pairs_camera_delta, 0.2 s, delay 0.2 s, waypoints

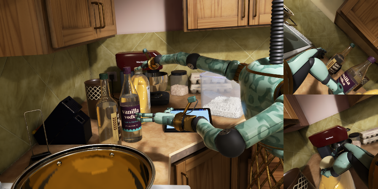R -15 -149 1511, -80 34 49, 42 -26 87, 27, tips 12 11 105, 13 64 105, 5 38 52. L 45 64 1014, -34 -22 91, 94 -15 31, 81, tips 13 31 89, 18 -110 90, 4 -110 91. Camera 1448, -7 -96 -26

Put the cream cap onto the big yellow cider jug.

R: position x=+0 y=+0 z=+1 rotation rx=+0.1 ry=+0.0 rz=-0.1 grip=-14 thumb thumb_x=+0 thumb_y=+1 thumb_z=+0 index index_x=+0 index_y=-1 index_z=+0 middle middle_x=+0 middle_y=+0 middle_z=+0 | L: position x=+0 y=+0 z=+0 rotation rx=-0.2 ry=-0.7 rz=-0.1 thumb thumb_x=+0 thumb_y=+0 thumb_z=+0 index index_x=+0 index_y=+0 index_z=+0 middle middle_x=+0 middle_y=+0 middle_z=+1
